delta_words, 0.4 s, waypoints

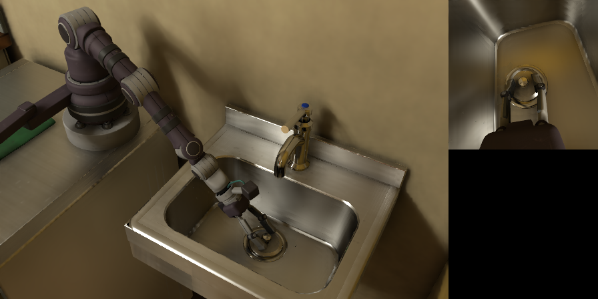R 71 735 569, 62 72 -32, -46 0 -89, 33. Camera 1513, -1 66 75, 100 1 0

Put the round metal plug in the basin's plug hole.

R left 20 up 48 away 11 open 37
